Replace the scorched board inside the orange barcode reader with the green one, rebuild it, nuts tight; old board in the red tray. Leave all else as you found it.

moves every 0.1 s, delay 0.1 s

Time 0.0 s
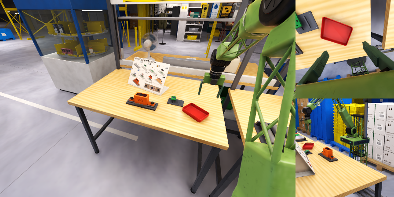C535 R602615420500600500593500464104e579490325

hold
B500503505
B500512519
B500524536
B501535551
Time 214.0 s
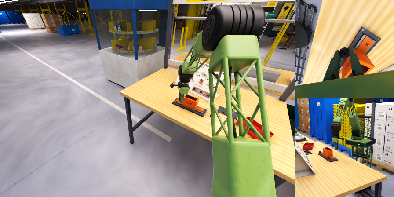C535 R566645446500600499485501599025e562511355

R505494525500460500500
R505492525501460500500
R504494524501460500500
R504498524500460500500
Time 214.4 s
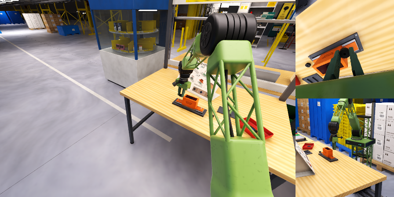C535 R568642457500600500431500572025e563516360

R504504522500464500500
R503516515500475501500
R501523508500486500500
R500519503500494500500
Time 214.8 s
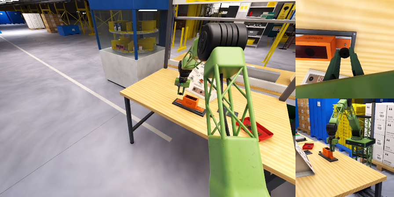C535 R570646465500600499406500534025e564522366

R499510500
R500504500
R500503500
hold
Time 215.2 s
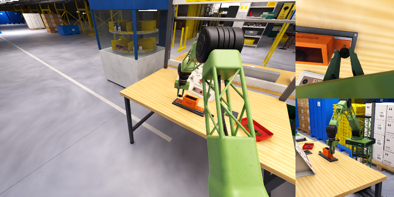C535 R570651465500600499405500531025e564525368

hold
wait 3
R500504500
R501507501
R501510501
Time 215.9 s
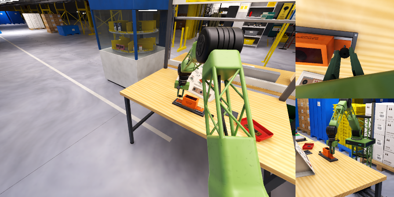C535 R570651465500600499405500531025e564526369

R501510501
R500509501
R500507500
R500506500
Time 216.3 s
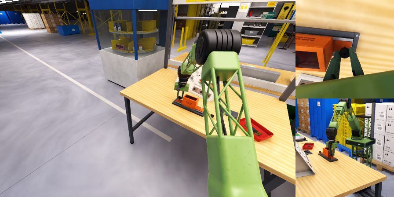C535 R570656466500600499405500531025e565528370

R500506500
R500506500
R500505500
R500503500
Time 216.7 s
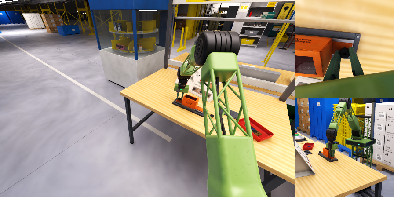C535 R570658466500600499405500531025e565529371

hold
hold
hold
R500499500501517500500
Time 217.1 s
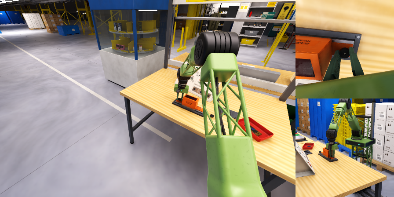C535 R570659466500600499405500531025e565529372

R500499500501533500500
R500499500500539500500
R501499500500540500500
R501499500500540500500
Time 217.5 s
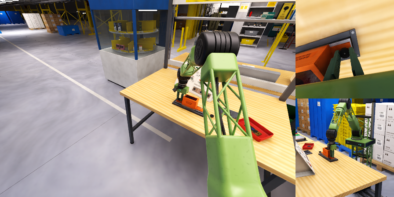C535 R570659466500600499430500571025e565529372

R500499500500540500500
R500499499500540500500
R500499499500540500500
R500499499500540499500
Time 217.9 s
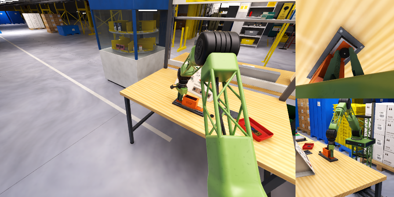C535 R570659465500600500484500599025e565529372

R500499499500539499500
R500499499500539500500
R500499499500540500500
R500499499500540499500
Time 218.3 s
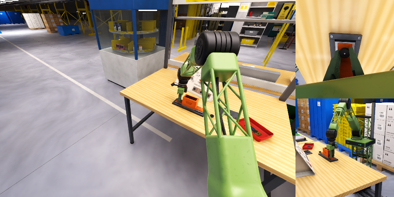C535 R570659465500600500543500590025e565529371

R500499499500540500500
R500499499500540500500
R500499499500540499500
R500499499500540500500
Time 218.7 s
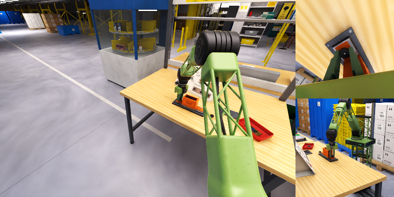C535 R570659465500600500587500549025e565529371

R500499499500539500500
R500499500500539499500
R499499500500540500500
R499499500500540500500
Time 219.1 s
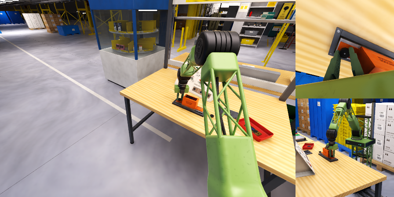C535 R570659465500600500600500491025e565529371

R500499500500540500500
R500499500500540500500
R499499500500540500500
R499499500500540500500
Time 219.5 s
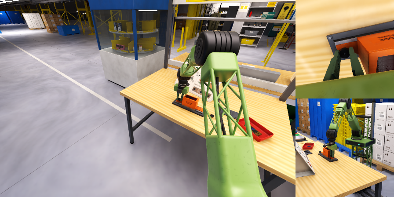C535 R570660465500600500576500435025e565529371

R499499500499540500500
R499499500500539500500
R499499501500539500500
R500499501500540500500
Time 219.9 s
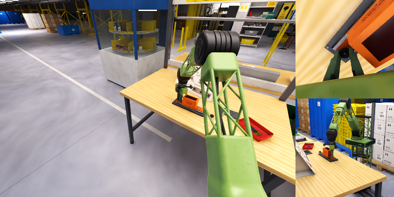C535 R570660465500600500526500403025e565529371

R500499501500540500500
R500499500500540500500
R500499501500540500500
R500499501500540500500
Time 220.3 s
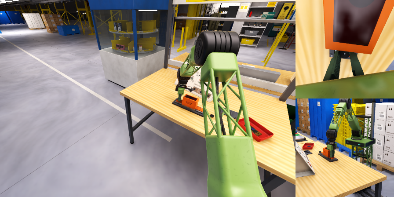C535 R570660465500600500466500406025e565529371

R500499501500540500500
R500499500500540500500
R500499500500540500500
R500499500500539500500
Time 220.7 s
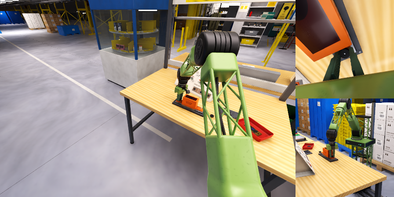C535 R570660466500600500418500443025e565529372

R500499500500534500500
R500499500500520500500
hold
hold
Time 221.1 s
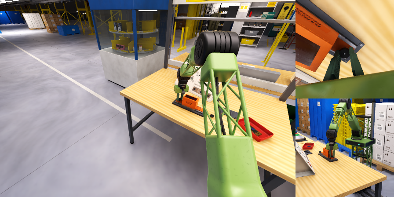C535 R570660466500600500402500480025e565529372

R500499500500500500510
hold
hold
hold
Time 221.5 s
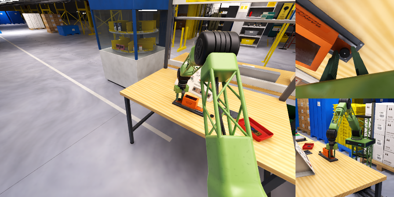C535 R570659466500600500402500480035e565529372

R500500500500499500500
R500500500500488500500
R500500499500472500500
R500500499500463500500
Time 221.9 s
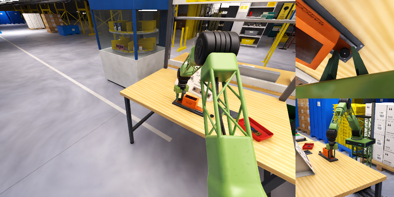C535 R570659466500600500406500467035e565529372

R500500499500461500500
R500500500499461500500
R500500500499460500500
R500501500500460500500
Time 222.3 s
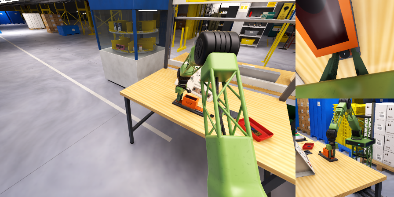C535 R570659465500600499441500419035e565529372

R500500500500461500500
R500500500500461500500
R500500500500461501500
R500500500500461501500
